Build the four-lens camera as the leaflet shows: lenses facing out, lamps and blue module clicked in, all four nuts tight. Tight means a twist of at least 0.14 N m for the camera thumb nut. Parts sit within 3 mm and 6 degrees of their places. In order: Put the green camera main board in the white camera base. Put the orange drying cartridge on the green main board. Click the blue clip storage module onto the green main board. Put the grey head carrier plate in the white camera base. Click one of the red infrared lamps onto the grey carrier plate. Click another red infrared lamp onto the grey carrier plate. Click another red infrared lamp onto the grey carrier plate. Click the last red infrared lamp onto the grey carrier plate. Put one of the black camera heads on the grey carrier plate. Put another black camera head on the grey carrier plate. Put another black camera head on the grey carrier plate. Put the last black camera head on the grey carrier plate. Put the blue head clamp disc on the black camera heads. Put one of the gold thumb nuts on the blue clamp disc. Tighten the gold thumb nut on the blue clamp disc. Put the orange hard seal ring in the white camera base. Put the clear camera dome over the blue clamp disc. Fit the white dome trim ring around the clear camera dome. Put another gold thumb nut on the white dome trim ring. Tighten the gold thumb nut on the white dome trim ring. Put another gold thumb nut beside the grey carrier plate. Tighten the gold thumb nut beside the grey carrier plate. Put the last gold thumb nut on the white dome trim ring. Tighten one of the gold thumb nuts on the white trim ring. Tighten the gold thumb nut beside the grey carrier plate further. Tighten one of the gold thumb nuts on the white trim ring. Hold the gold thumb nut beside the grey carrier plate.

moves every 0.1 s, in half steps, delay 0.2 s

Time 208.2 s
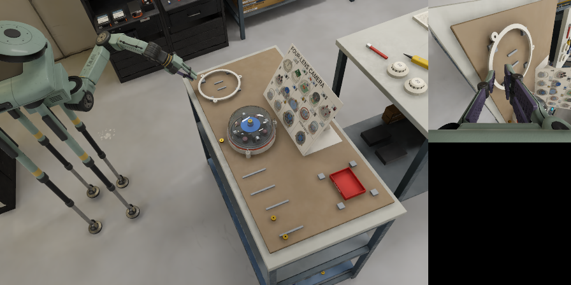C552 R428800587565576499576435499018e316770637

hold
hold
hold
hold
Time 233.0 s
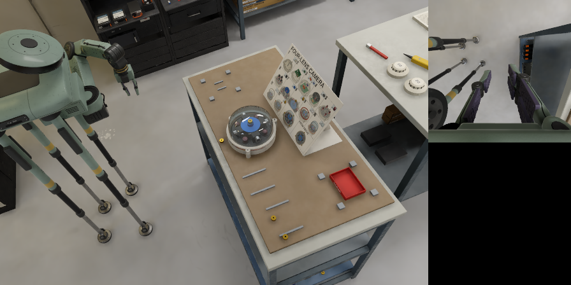C552 R356796565500600500597500525034e282762615

B528457500
B529456500
B530455499
B531454499
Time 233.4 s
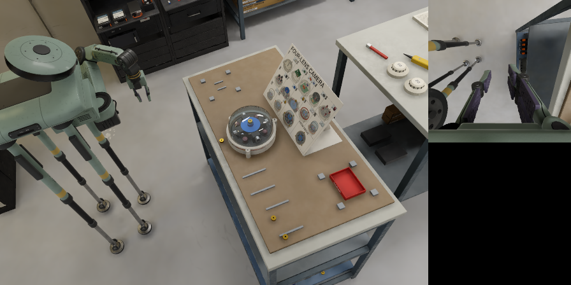C552 R373796552500600500597500525034e299762602

B531453499
B531453500
B531453500
B531454499
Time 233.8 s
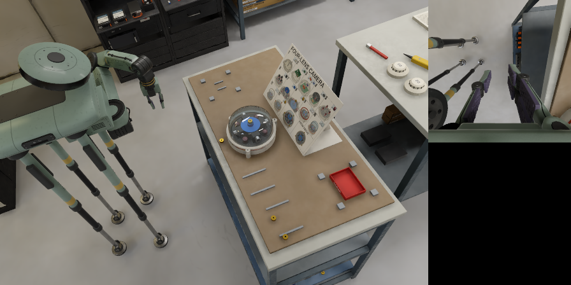C552 R392796538500600500597500525034e317762588

B530455499
B529456500
B529457500
B527459499
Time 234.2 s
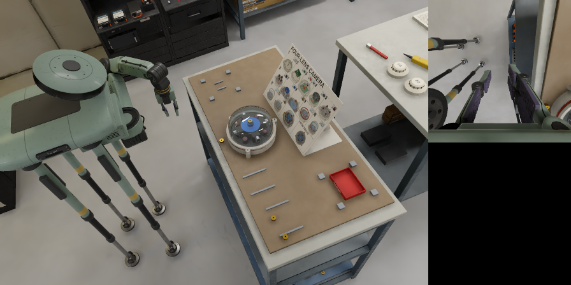C552 R410796524500600500597500524034e336762574

B526461499
B525462500
B523465500
B522467499
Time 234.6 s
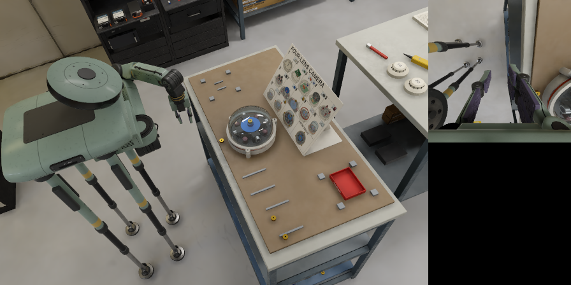C552 R427796511500600500597500524034e353762561

B521469499
B519472500
B517475500
B514478500
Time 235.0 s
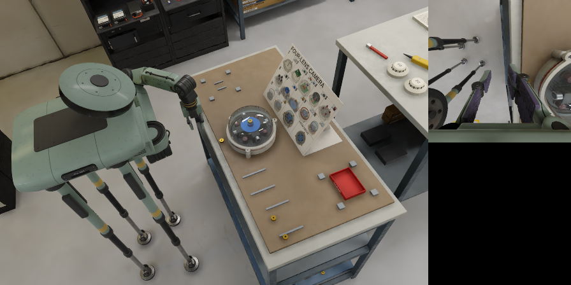C552 R440796501500600500597500524034e367761550

B512481500
B510484500
B508488500
B506491500
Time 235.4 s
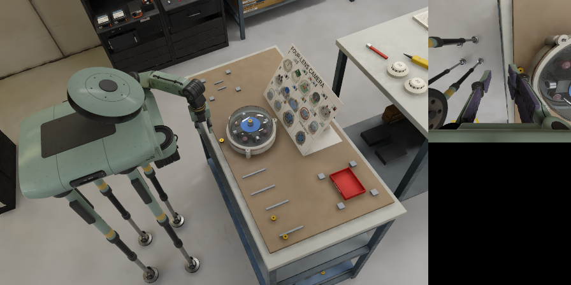C552 R449796494500600500597500524034e376761543

B504495500
hold
hold
hold
